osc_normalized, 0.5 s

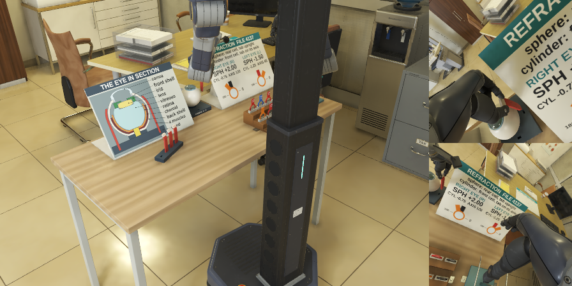R 349 -349 348, 0 0 -100, 100 0 0, 96, tips 15 -12 123, 21 106 124, 4 106 125, -13 107 122, -28 104 102. L 574 -52 172, 1 1 -100, -100 -7 -2, 5, tips 15 -32 125, 15 -60 126, 6 -45 64, -10 -42 57, -22 -41 52. Base. Camera -973 886 891, 71 -46 -52, -56 -83 -2

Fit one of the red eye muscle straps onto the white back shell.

[0.000, 0.000, 0.000, 0.000, 0.000, 0.000, -1.00, 0.000, 0.000, 0.000, 0.000, 0.000, 0.000, 0.000, 0.000, 0.000, 0.000, 0.000, 0.000, 0.000, 0.000, 0.000, 0.013, 0.062, -0.281, -0.005, -0.010, 0.103, 1.00, 0.000, 0.000, 0.000, 0.000, 0.000, 0.000, 0.000, 0.000, 0.000, 0.000, 0.000, 0.000, 0.000, 0.000, 0.000, 0.000, 0.000, 0.000]
